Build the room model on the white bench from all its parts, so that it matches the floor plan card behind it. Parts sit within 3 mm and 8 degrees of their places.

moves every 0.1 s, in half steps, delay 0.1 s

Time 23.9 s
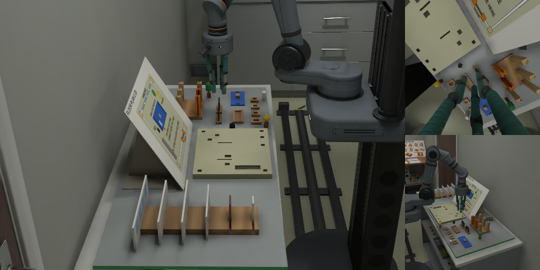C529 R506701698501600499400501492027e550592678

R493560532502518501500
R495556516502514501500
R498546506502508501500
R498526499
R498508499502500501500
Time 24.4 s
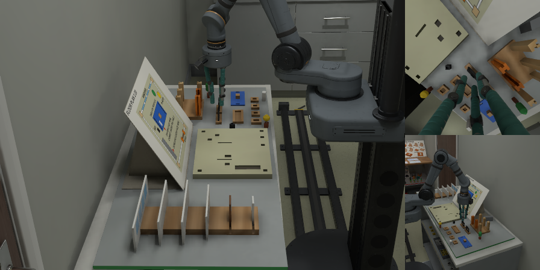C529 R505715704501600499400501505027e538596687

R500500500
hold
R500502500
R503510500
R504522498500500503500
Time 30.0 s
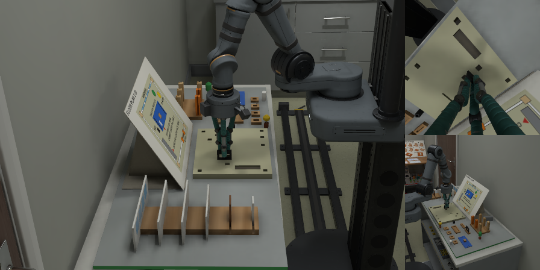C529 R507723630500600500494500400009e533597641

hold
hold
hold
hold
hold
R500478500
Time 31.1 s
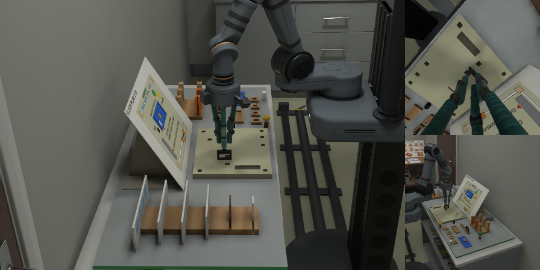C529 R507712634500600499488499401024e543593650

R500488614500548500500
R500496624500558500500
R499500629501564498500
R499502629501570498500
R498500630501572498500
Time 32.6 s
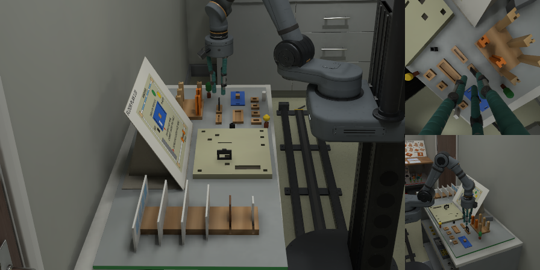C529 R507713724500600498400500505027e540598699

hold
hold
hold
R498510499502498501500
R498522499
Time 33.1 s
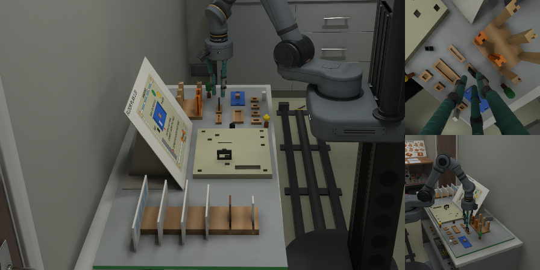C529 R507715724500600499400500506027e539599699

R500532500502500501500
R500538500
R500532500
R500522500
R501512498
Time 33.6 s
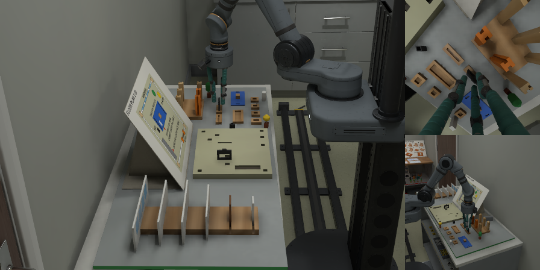C529 R507723724499600500400499505027e535602702

hold
hold
hold
R499500502500500500472
hold
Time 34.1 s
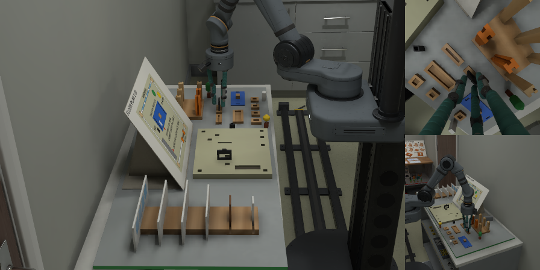C529 R507724724499600500400499505026e534602703

R500500500
hold
hold
hold
hold
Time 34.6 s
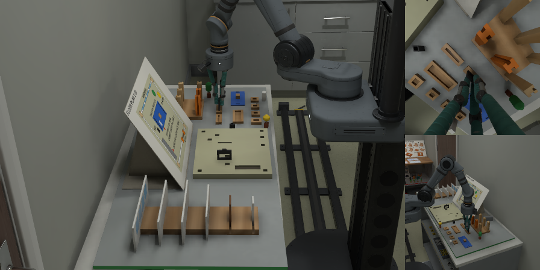C529 R507724724499600500400499505010e534602703

hold
hold
hold
R500482500
R500462497500498500500
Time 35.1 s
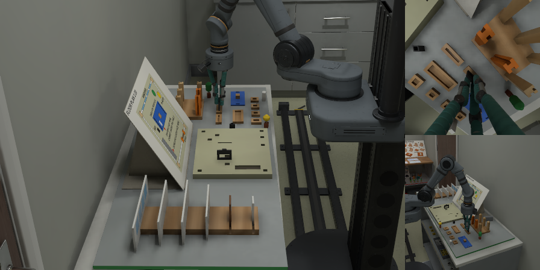C529 R507723724499600500400499505009e535602702

R501454481500488500500
R501460461498476499500
R502472430498460499500
R503484405498444499500
R502492397500434500500
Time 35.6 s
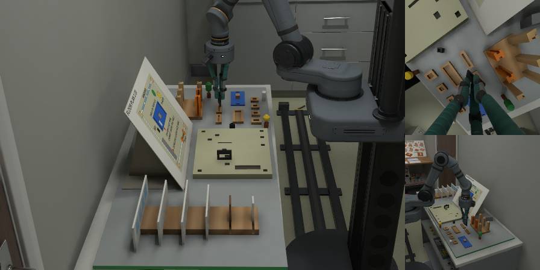C529 R507714710499600500403499476009e542595690

R503498398498428499500
R503500402498428499500
R504500404498428499500
R503500402498426499500
R502500400498426499500
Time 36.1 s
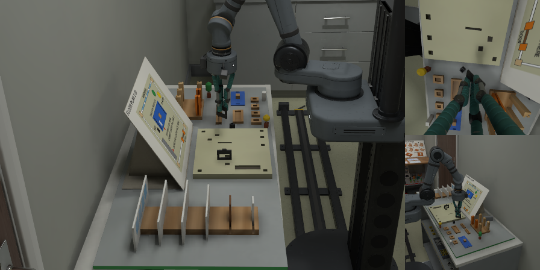C529 R508713683500600500441500420009e544593676

R503502395498428499500
R506504395498434499500
R503508408498448499500
R502514430496464499500
R501524458496480499500
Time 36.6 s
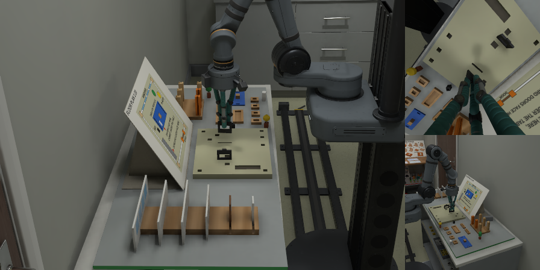C529 R509715658501600500491500400009e542593663

R499528484497492500500
R500518497
R500504500500500500500
hold
hold
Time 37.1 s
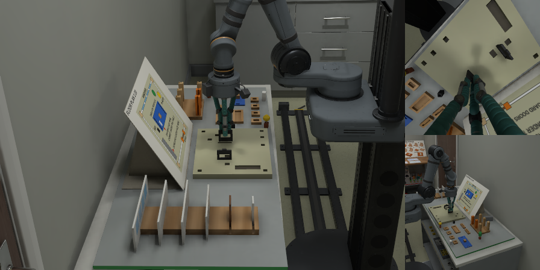C529 R509719656501600499495499400009e538594661

R499502502
R498504503
R495508504502502501500
R496510502
R499510502
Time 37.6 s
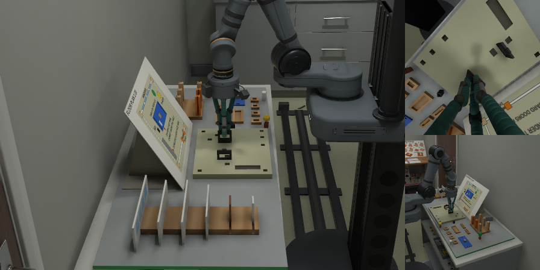C529 R508720656500600500494500400009e536595661

R500510500
R502512501
R500514500
hold
hold
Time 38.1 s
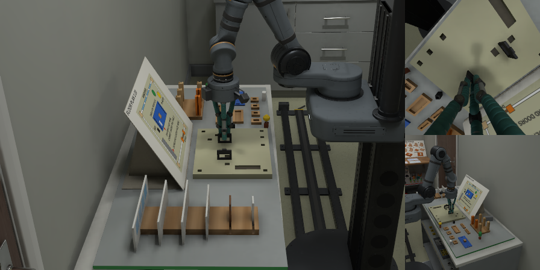C529 R508723656500600500494500400009e534596660

R500502500500500500512
hold
hold
hold
hold
hold
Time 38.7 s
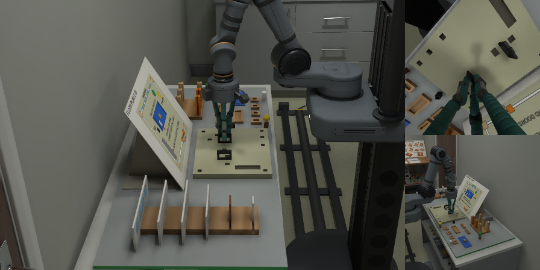C529 R508723656500600500494500400021e534596660

hold
hold
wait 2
R500478500
R502458501
R508448506
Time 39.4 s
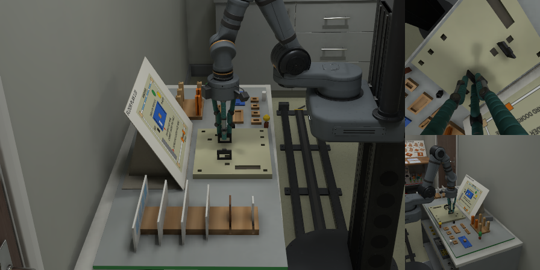C529 R508718656500600500494500400021e539594661

R513450512500500500514
R523466522
R535480531e543492542
R541486533e542496561
R546490539498498499500e542498568
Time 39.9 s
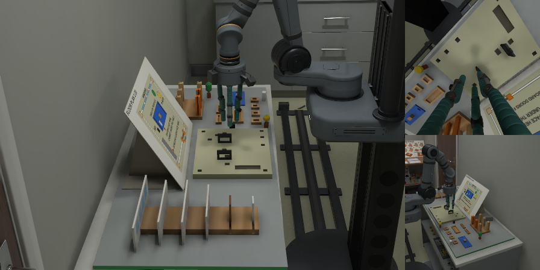C529 R515710662500600500494500400035e553591670

R551496542e543500569
R553500542e546500566
R556500546e549502561
R570500560500498497500e565500563
R587500571e582500563
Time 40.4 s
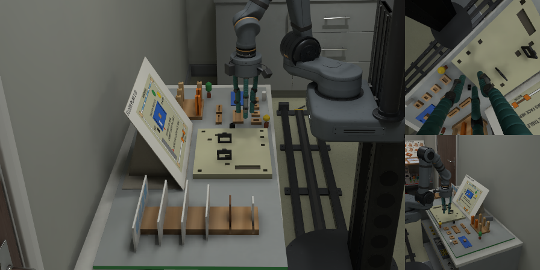C529 R531709675500600500496500400035e567591688

R583506569498498499500e579502551
R568512556e559502531
R541522533e523506512
R518526516e499508502
R508518506
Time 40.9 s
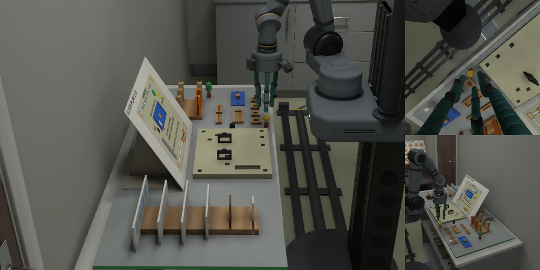C529 R546713687500600500497500400035e580591695

R502506501
hold
hold
R500510500
R502522501
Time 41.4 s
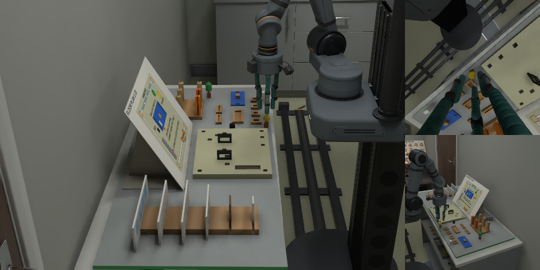C529 R546715688500600500497500400035e578592695

R502534501e473516493
R500538500498498499500e470522493
R500534500e475522494
R498524499e484516495
R500512500
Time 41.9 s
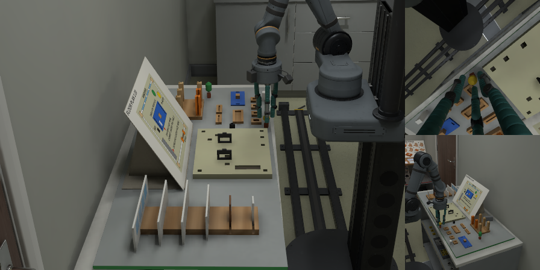C529 R546724688501600499497499400035e571597693

hold
hold
hold
R500500500500500500464
hold
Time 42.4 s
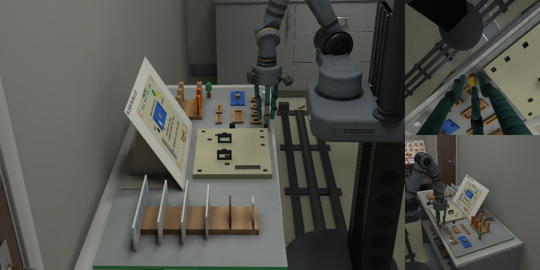C529 R546724688501600499497499400034e571597693

hold
hold
hold
hold
hold
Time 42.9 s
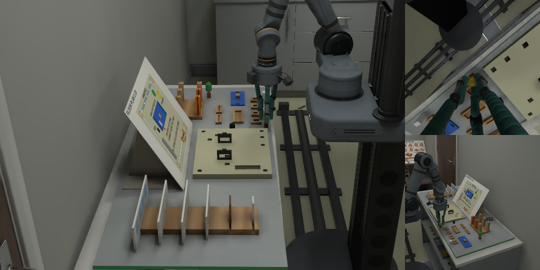C529 R546724688501600499497499400022e571597693

hold
hold
hold
R498482499
R495466496e539490504
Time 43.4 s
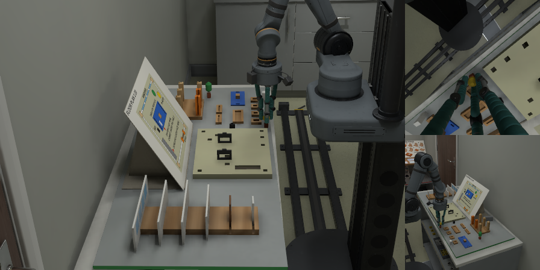C529 R546723688501600499497499400021e572597693

R480458490502496501500e534492501
R466458482500494500500e511494498
R441466472500490500500
R422478465501488498500
R408488457501484498500
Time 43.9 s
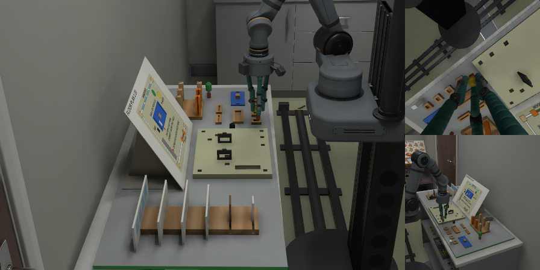C529 R534713682501600500504500400021e572596692

R400496451502482501500
R398500450500484503500
R404502454499486504500
R420510463499488504500
R440516473500492503500
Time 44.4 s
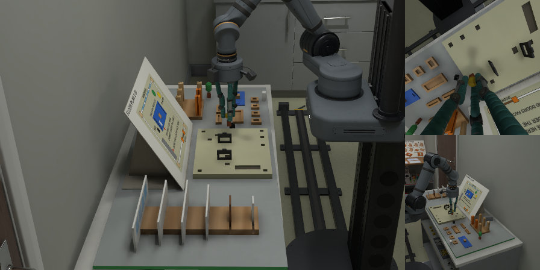C529 R508713670501600500519500402021e551602684

R467522483
R488526493499498502500
R498518499
hold
R502500501
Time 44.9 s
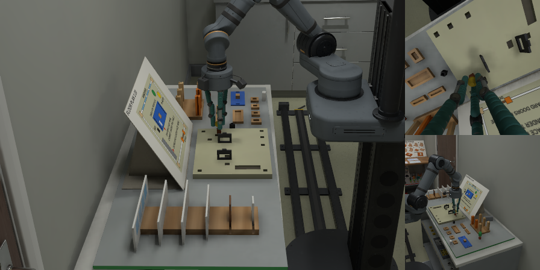C529 R504718668500600500521500402021e545605682

hold
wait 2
R499502502500502500500
R495504504497504500500
R491504506497506500500
R492506507497506500500
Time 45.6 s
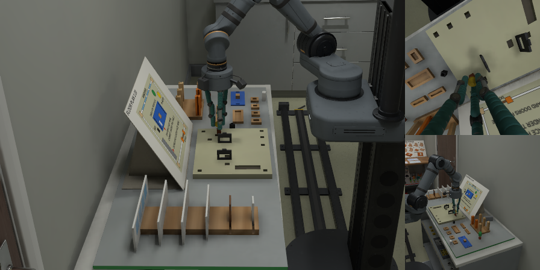C529 R503718668500600499519499402021e545606683

R495508504
R497508500498502499500
R500510500
R500512500
hold
